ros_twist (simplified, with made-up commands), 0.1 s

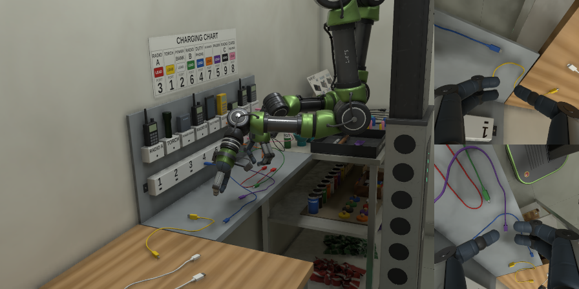R 384 117 111, 4 15 -99, -94 35 2, 21, tips 0 -19 129, 12 19 131, -12 19 131. L 390 417 112, 28 13 -95, -29 96 4, 21, tips 0 20 129, 12 -18 131, -12 -19 131. Base. Camera -281 1555 646, 48 -83 -27, -87 -49 -6

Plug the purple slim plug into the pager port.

right_twist: {linear: {x: 0.053, y: 0.119, z: -0.153}, angular: {x: 0.01, y: 0.01, z: 0.16}}
right_gripper: {position: 0.021}
right_thumb: {thumb_x: 0.000, thumb_y: 0.000, thumb_z: 0.000}
right_index: {index_x: 0.000, index_y: 0.000, index_z: 0.000}
right_middle: {middle_x: 0.000, middle_y: 0.000, middle_z: 0.000}
left_twist: {linear: {x: 0.000, y: 0.000, z: 0.000}, angular: {x: 0.00, y: 0.00, z: 0.00}}
left_gripper: {position: 0.022}
left_thumb: {thumb_x: 0.000, thumb_y: 0.000, thumb_z: 0.000}
left_index: {index_x: 0.000, index_y: 0.000, index_z: 0.000}
left_middle: {middle_x: 0.000, middle_y: 0.000, middle_z: 0.000}
cmd_vel: {linear: {x: 0.000, y: 0.000}, angular: {z: 0.00}}
